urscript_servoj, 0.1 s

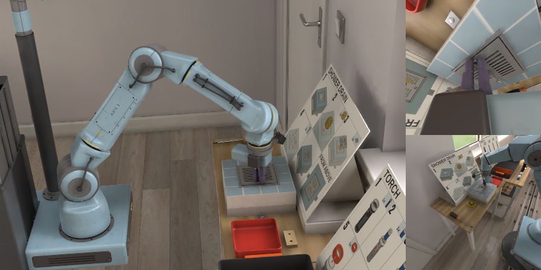R joints -11 32 -31 92 -1 72 77, 578 -92 88, 1 1 -100, -84 54 0, 7. Torso joints 345. Base. Camera 404 -1583 1078, 1 87 -49, 100 -5 -5
servoj([-0.1912, 0.5507, -0.5497, 1.6137, -0.0186, 1.2497, 1.3449])
rq_move(229)
set_torso([0.345])
set_base([0.000, 0.000, 0.0000])

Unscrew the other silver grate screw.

servoj([-0.1076, 0.5289, -0.4173, 1.6115, -0.0957, 1.2330, 0.9423])
rq_move(255)
set_base([0.000, 0.000, -0.0001])
